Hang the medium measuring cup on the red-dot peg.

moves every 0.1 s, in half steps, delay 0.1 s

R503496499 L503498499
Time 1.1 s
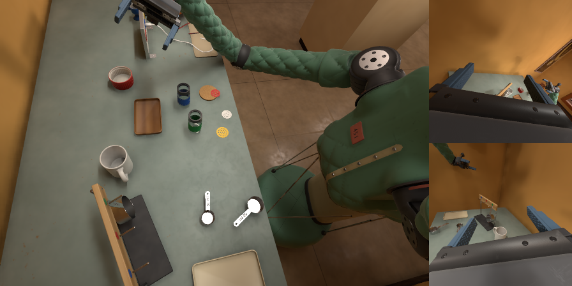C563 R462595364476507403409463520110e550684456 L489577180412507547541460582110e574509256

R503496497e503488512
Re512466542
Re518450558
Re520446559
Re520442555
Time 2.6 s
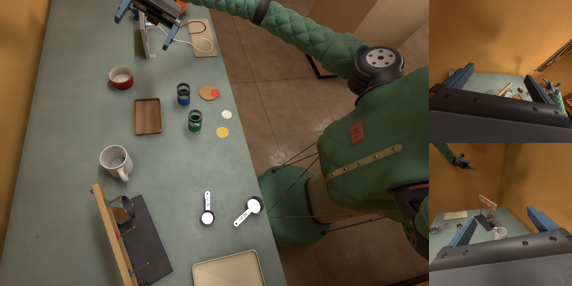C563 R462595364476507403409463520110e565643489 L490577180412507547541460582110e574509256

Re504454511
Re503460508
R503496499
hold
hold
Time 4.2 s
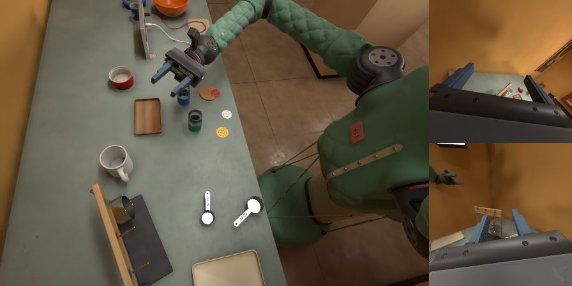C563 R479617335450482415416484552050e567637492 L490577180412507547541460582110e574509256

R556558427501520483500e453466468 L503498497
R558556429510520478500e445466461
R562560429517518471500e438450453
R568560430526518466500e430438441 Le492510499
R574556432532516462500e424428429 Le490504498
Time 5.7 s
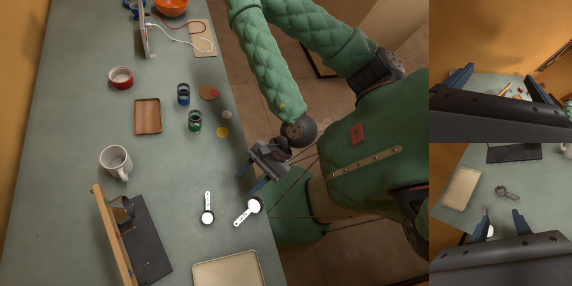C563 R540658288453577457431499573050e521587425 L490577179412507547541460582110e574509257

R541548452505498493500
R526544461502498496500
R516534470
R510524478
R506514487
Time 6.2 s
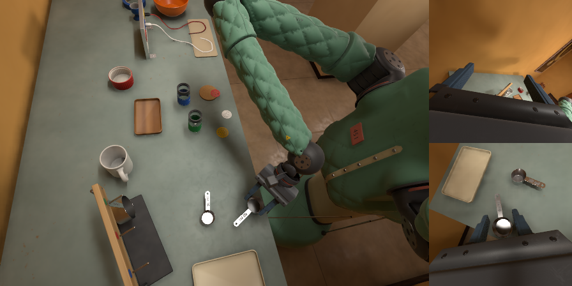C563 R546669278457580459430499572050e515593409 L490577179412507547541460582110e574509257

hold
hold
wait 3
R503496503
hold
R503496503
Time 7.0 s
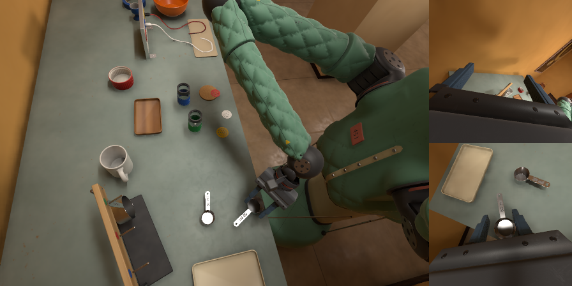C563 R546670277456580458430499572050e514594407 L490577179412507547541460582110e574509257

hold
hold
R492512492
R483528484
R477540477500502500500
R474542475498504499500
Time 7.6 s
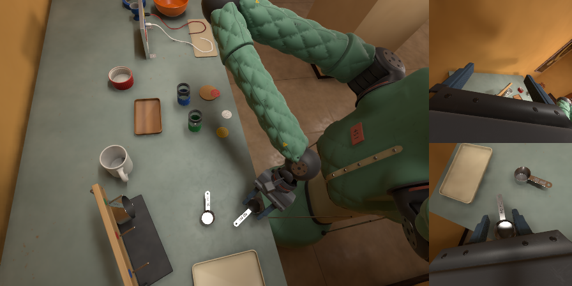C563 R544674275457580458430499572050e513598404 L490577179412507547541460582110e574509257

R478536481498504499500
R484526486
R494510493
hold
hold
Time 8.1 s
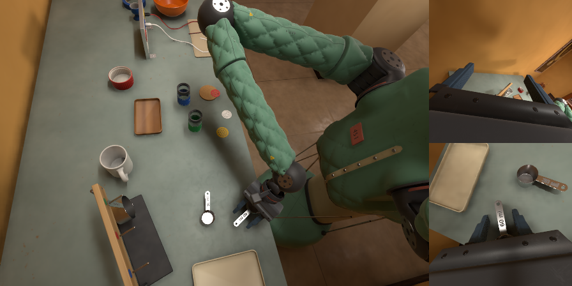C563 R539682270456580459432500573050e512603402 L490577179412507547541460582110e574509257

hold
R501498503500500500460
R501498503500500500460
R502498501500500500460
R502498501500500500460
R502498501500500500474
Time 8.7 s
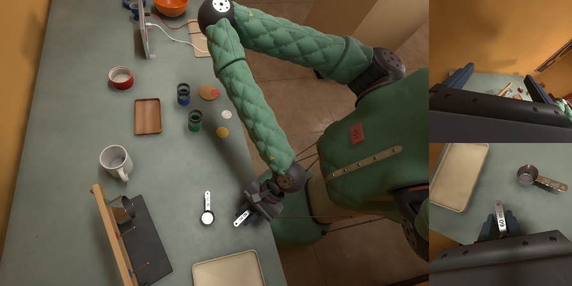C563 R539682270456580459432500573014e512603402 L490577179412507547541460582110e574509257

hold
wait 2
R502470501
R496442500498502504500
R472424499490510513500
R443420495481518522500
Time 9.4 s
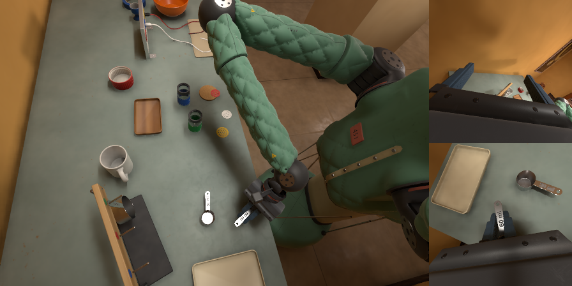C563 R538676270455579459432500574014e512599402 L489577179412507547541460582110e574509257

R416424491475526533500
R402436489471530542500
R397444490471530546500
R397446490472526549500
R399448490473518551500
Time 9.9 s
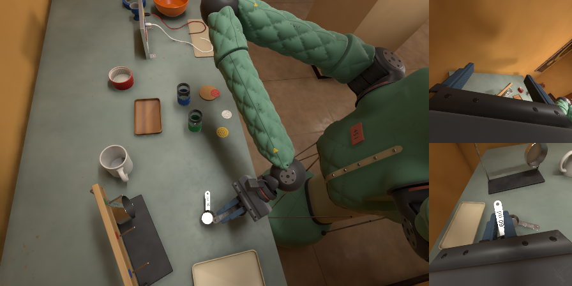C563 R514657267423548458452500588014e513598403 L489577179412507547541460582110e574509257

R399450490474510554500
R404456490474500554500e497528503
R407462487474494554500e495530511
R417472490475490548500e496538509
R432480492478490540500e496542505
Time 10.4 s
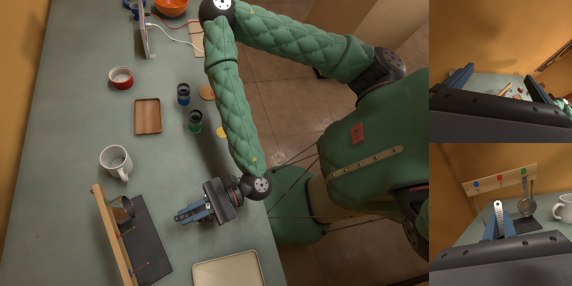C563 R489646264410502457457500590014e512602403 L490577179412507547541460582110e574508257

R448484494483490534500
R465490495489492526500
R483492499494496515500
hold
hold
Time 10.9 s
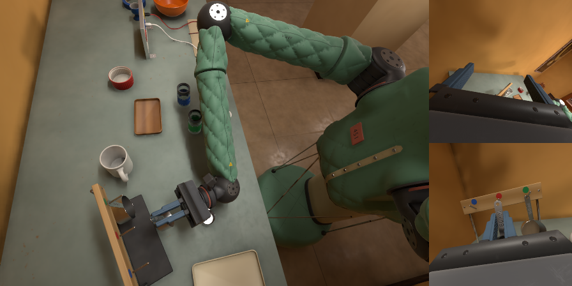C563 R476643263417472452450500587014e511609404 L490577179412507547541460582110e574508257

hold
hold
R491490496
R482482492498502499500
R477480488
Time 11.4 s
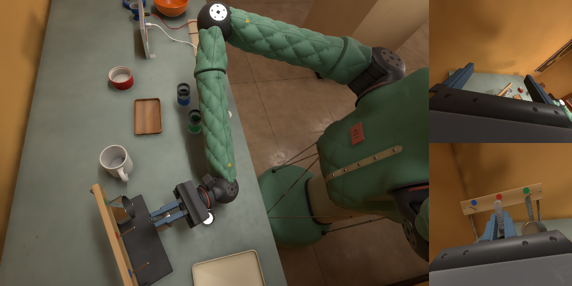C563 R474642262416472453451500587014e511608403 L490577179412507547541460582110e574509257

R476482485
R479488488e498496484
R485496494e499496488
R495498498e498506495
R499496502501500498500
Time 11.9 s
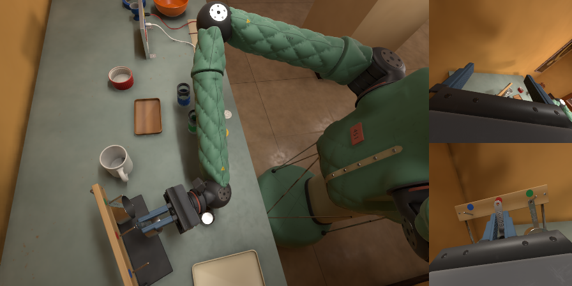C563 R469640258416472453451500587014e511607401 L490577179412507547541460582110e574508257

hold
hold
hold
R500498500499500502500
R497500497
R495500496
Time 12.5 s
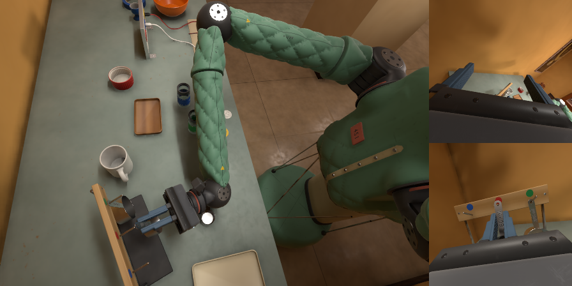C563 R469641258416472453451500587014e511607400 L490577179412507547541460582110e574508257

R493500497
R493500497
R495500498
R495500496
R493502495
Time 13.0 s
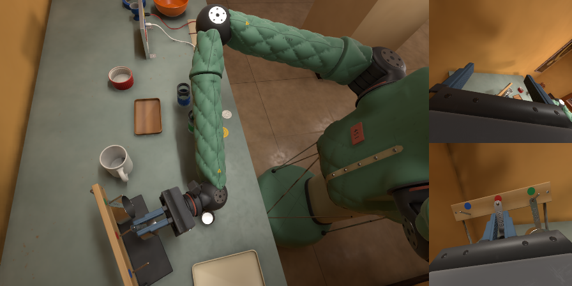C563 R467642257416472453451500587014e511608399 L490577179412507547541460582110e574508257

R493502497
R493502497
R493500497
R493500497
R493500497
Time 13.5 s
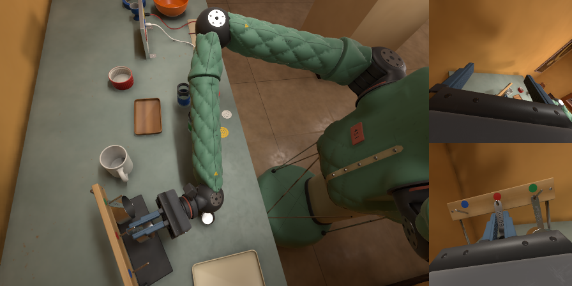C563 R464643255416472453451500587014e510610398 L490577179412507547541460582110e574508257

R493500497
R493500497
R495500498
hold
hold
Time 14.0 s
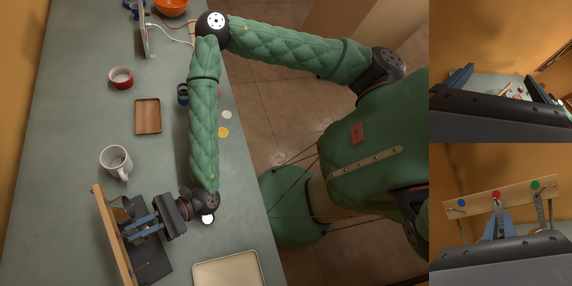C563 R462644254416472453451500587014e510611397 L490577179412507547541460582110e574508257

R503498503500498500534
hold
hold
R502496501
hold
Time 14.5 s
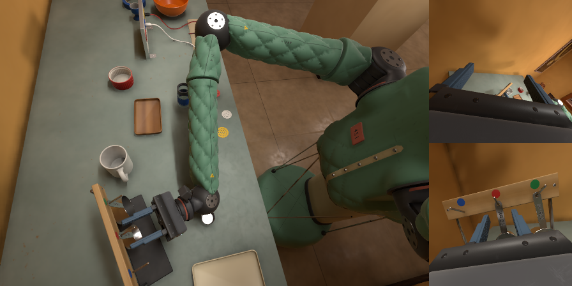C563 R462644254417472452450500587048e510611397 L490577179412507547541460582110e574508257

R514494508e500502500
R529492517e501498507
R545488527501500498500e503492517
R553486532502502496540
R564478537505500493540
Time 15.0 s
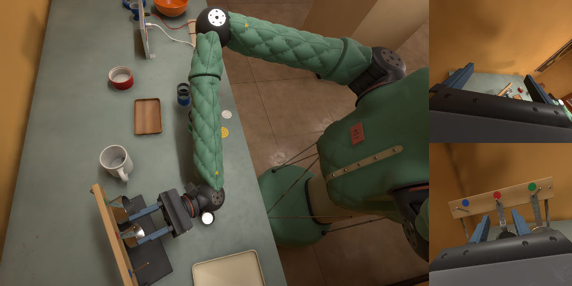C563 R468643258416473452450500587048e511608401 L490577179412507547541460582110e575509257

R569470541507500490540
R567466541508500486533e512458536
R557466534509500484500
R549466528509500484500
R538474523508500486500
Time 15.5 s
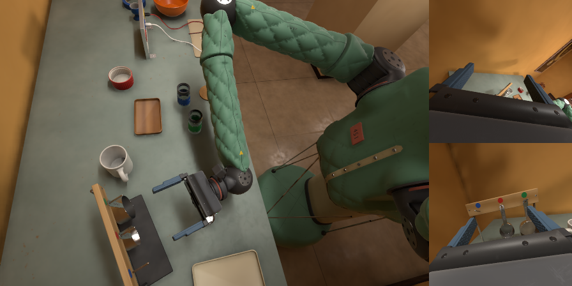C563 R485636267414486451450500587110e514597411 L490577179412507547541460582110e574509257

R524482515504500491500
hold
hold
hold
hold
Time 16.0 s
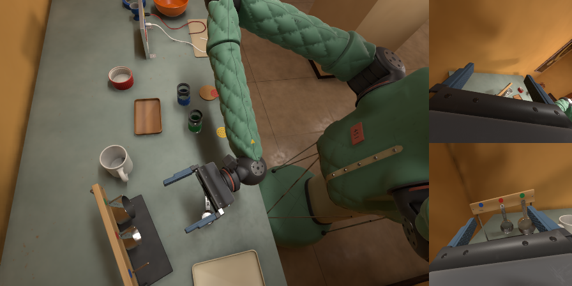C563 R489633270413493451450500587110e515594413 L489577179412507547541460582110e574509257

hold
hold
hold
hold
hold
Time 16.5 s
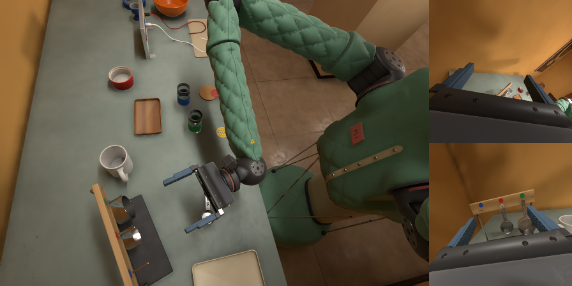C563 R489633270413493451450500587110e516594413 L490577180412507547541460582110e574509257

hold
hold
hold
hold
hold
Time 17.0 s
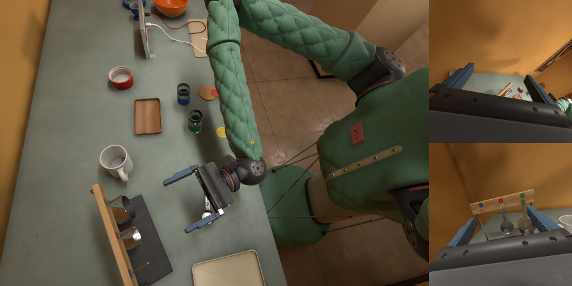C563 R489633270413493451450500587110e516594413 L490577179412507547541460582110e574509257

done
